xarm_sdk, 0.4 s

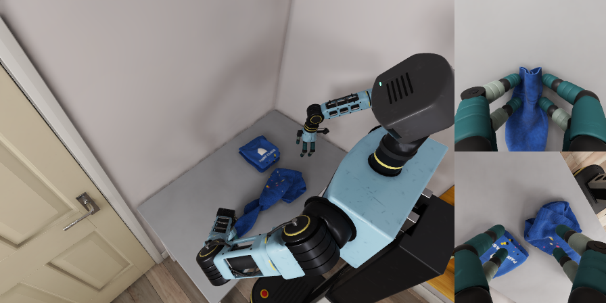R 377 -347 212, 0 0 -100, -76 65 0, 66, tips 19 -41 131, 19 41 131, -19 41 131, -19 -41 131. L 376 192 14, 0 0 -100, 100 0 0, 26, tips 19 22 130, 19 -20 129, -19 -20 129, -19 20 129. Base. Camera 52 480 1146, 47 -44 -76, -70 -72 -2
right.set_servo_cartesian([377.5, -347.0, 211.7, -180.0, 0.2, -130.7])
right.set_gripper_position(500)
right.move_thumb(18.8, -40.9, 131.4)
right.move_index(18.6, 40.9, 130.7)
right.move_middle(-18.6, 40.8, 131.3)
right.move_ring(-18.6, -40.9, 130.9)
left.set_servo_cartesian([376.0, 191.7, 14.1, -179.9, 0.1, 90.2])
left.set_gripper_position(195)
left.move_thumb(18.6, 22.0, 129.7)
left.move_index(18.6, -19.9, 129.2)
left.move_middle(-18.6, -19.6, 129.0)
left.move_ring(-18.6, 19.6, 129.2)
base.move(0.0, 0.0, 0.0)

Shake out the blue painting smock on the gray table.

right.set_servo_cartesian([377.7, -346.9, 211.7, -180.0, 0.2, -130.7])
right.set_gripper_position(503)
right.move_thumb(18.8, -41.3, 131.2)
right.move_index(18.6, 42.1, 130.6)
right.move_middle(-18.6, 41.0, 130.9)
right.move_ring(-18.6, -41.0, 130.9)
left.set_servo_cartesian([376.3, 192.1, 11.4, -180.1, -0.3, 90.3])
left.set_gripper_position(40)
left.move_thumb(18.6, 13.2, 129.0)
left.move_index(18.6, -9.9, 128.2)
left.move_middle(-18.6, -8.8, 128.1)
left.move_ring(-18.6, 9.3, 128.0)
